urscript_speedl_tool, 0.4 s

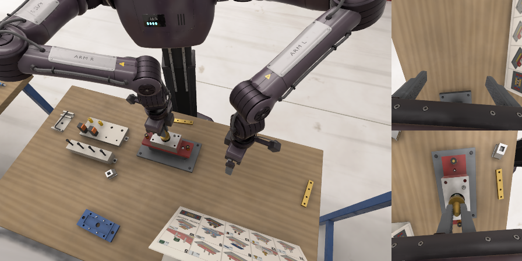R -132 693 391, 0 100 0, 31 0 95, 13. L 113 685 290, 0 100 0, -48 0 -88, 108. Base. Camera 857, -2 87 49, 100 3 0

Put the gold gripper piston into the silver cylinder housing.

speedl(in_tool([0.001, 0.002, 0.018, 0.00, 0.00, 0.00]), a=5) # right
rq_move(254) # right
speedl(in_tool([0.000, 0.000, 0.000, 0.00, 0.00, 0.00]), a=5) # left
rq_move(5) # left
set_base([0.000, 0.000, 0.000])
